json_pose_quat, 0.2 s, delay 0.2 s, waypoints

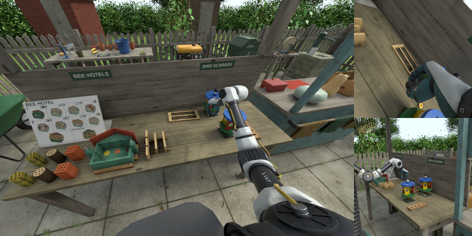R 569 -415 190, 0 0 -100, 95 32 0, 21, tips 15 27 124, 24 62 126, 6 64 126, -10 43 56, -22 42 51. Base. Camera 81 -30 689, 70 -22 -68, -30 -95 0
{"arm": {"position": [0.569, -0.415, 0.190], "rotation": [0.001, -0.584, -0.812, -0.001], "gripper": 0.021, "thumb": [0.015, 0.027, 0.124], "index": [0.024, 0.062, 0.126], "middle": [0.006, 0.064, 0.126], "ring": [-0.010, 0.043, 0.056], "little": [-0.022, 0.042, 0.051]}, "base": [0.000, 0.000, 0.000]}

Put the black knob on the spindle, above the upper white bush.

{"arm": {"position": [0.530, -0.544, 0.261], "rotation": [0.002, -0.579, -0.815, -0.001], "gripper": 0.007, "thumb": [0.015, 0.041, 0.121], "index": [0.023, 0.055, 0.123], "middle": [0.006, 0.056, 0.123], "little": [-0.021, 0.042, 0.051]}, "base": [0.000, 0.001, 0.000]}
